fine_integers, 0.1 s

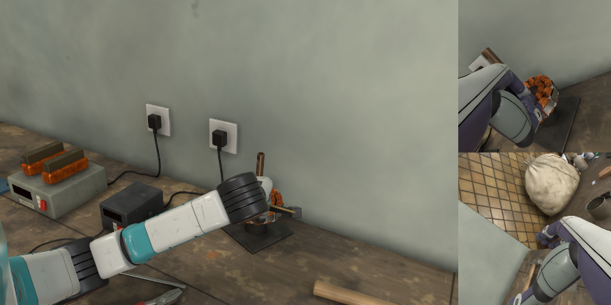R 488 66 230, 47 88 -9, 87 -48 -11, 93, tips 15 -10 122, 21 103 119, 4 105 123, -13 105 119, -28 101 98. L 501 573 97, 20 31 -93, -35 -86 -36, 0, tips 21 -45 80, 18 -51 120, 6 -36 87, -9 -31 78, -20 -33 71. Camera 257 -107 586, 21 88 -43, 97 -23 1
48803,6636,23009,-16652,-8773,-14308,9310,1482,-971,12204,2128,10338,11906,393,10506,12291,-1256,10535,11947,-2837,10149,9843,50109,57273,9696,-27288,5555,-1926,0,2139,-4515,8045,1790,-5099,11970,613,-3640,8670,-894,-3139,7806,-1950,-3251,7083

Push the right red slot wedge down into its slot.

48926,6777,22971,-16668,-8783,-14298,9310,1481,-970,12204,2128,10337,11907,393,10506,12291,-1256,10535,11947,-2837,10149,9843,50110,57334,10178,-27501,5683,-1775,0,2070,-4526,8031,1789,-4706,11772,664,-3644,8669,-905,-3126,7810,-1948,-3234,7080
